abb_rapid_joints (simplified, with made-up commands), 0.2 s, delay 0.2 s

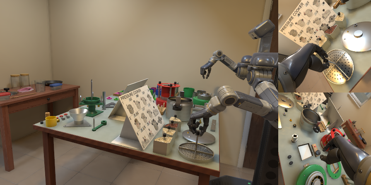R joints 92 83 -57 108 108 -89 -19, 369 -339 293, 0 0 -100, 79 61 0, 6, tips 15 32 125, 16 61 125, 6 44 74, -10 40 66, -22 39 59. L joints 100 61 -66 82 85 -83 -50, 373 531 119, 0 0 -100, -92 39 0, 19, tips 15 -30 125, 23 -64 125, 6 -65 125, -10 -40 66, -21 -39 59. Torso joints 560. Base. Camera 368 1457 493, 32 -92 -21, -94 -33 4
T_ROB_R: MoveAbsJ [92.4,83.3,-56.6,108.2,107.8,-88.9,-18.8], v10, fine, tool0;
T_ROB_R: g_MoveTo 5.7;
T_ROB_R: Set_thumb [14.9,31.7,124.6];
T_ROB_R: Set_index [15.6,61.1,125.2];
T_ROB_R: Set_middle [6.3,43.6,73.9];
T_ROB_R: Set_ring [-10.2,40.4,66.0];
T_ROB_R: Set_little [-21.6,39.1,59.5];
T_ROB_L: MoveAbsJ [99.9,61.4,-65.6,81.7,85.4,-83.1,-50.1], v10, fine, tool0;
T_ROB_L: g_MoveTo 18.9;
T_ROB_L: Set_thumb [15.2,-30.4,124.5];
T_ROB_L: Set_index [23.4,-63.9,125.5];
T_ROB_L: Set_middle [6.3,-64.6,124.9];
T_ROB_L: Set_ring [-9.9,-40.2,66.4];
T_ROB_L: Set_little [-20.9,-39.4,59.3];
Set_torso [559.7];
Set_base [0.0,0.0,0.0];

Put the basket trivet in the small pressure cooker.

T_ROB_R: g_MoveTo 5.8;
T_ROB_R: Set_thumb [15.0,31.7,124.7];
T_ROB_R: Set_index [15.3,61.7,125.2];
T_ROB_R: Set_middle [6.2,43.5,73.8];
T_ROB_R: Set_ring [-10.3,40.4,66.1];
T_ROB_R: Set_little [-20.9,38.9,58.6];
T_ROB_L: g_MoveTo 7.7;
T_ROB_L: Set_thumb [15.3,-32.7,123.7];
T_ROB_L: Set_index [23.4,-55.5,125.5];
T_ROB_L: Set_middle [6.3,-57.9,125.9];
T_ROB_L: Set_ring [-9.9,-40.2,66.6];
T_ROB_L: Set_little [-21.5,-39.6,59.0];
